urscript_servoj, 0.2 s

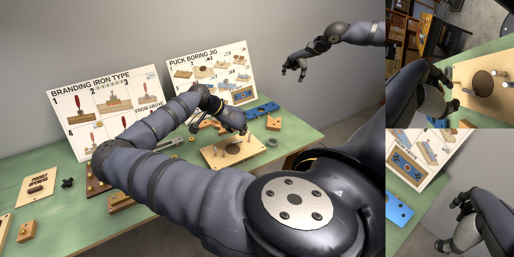R joints 105 79 -107 107 74 -55 31, 537 -400 1032, 0 0 -100, 100 5 0, 47, tips 15 5 124, 15 89 126, 6 44 74, -10 40 66, -22 39 60. L joints 76 33 -86 101 116 -62 -100, 435 -9 965, 23 -39 -89, 85 53 -1, 12, tips 15 -28 124, 15 -65 126, 6 -43 75, -10 -41 66, -21 -39 60. Torso joints 724. Base. Camera 45 340 1454, 68 -30 -67, -48 -88 -9
servoj([1.8412, 1.3815, -1.8655, 1.8718, 1.2939, -0.9553, 0.5443]) # right
rq_move(131) # right
set_thumb([0.015, 0.005, 0.124]) # right
set_index([0.015, 0.089, 0.126]) # right
set_middle([0.006, 0.044, 0.074]) # right
set_ring([-0.010, 0.040, 0.066]) # right
set_little([-0.022, 0.039, 0.060]) # right
servoj([1.3310, 0.5794, -1.5027, 1.7603, 2.0261, -1.0803, -1.7493]) # left
rq_move(224) # left
set_thumb([0.015, -0.028, 0.124]) # left
set_index([0.015, -0.065, 0.126]) # left
set_middle([0.006, -0.043, 0.075]) # left
set_ring([-0.010, -0.041, 0.066]) # left
set_little([-0.021, -0.039, 0.060]) # left
set_torso([0.724])
set_base([0.000, 0.000, 0.0000])

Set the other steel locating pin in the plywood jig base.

rq_move(132) # right
set_thumb([0.014, 0.005, 0.125]) # right
set_little([-0.022, 0.039, 0.059]) # right
servoj([1.3031, 0.5474, -1.4702, 1.6858, 2.0783, -1.1940, -1.9394]) # left
set_index([0.015, -0.065, 0.125]) # left
set_middle([0.006, -0.044, 0.074]) # left
set_base([0.000, 0.000, 0.0003])
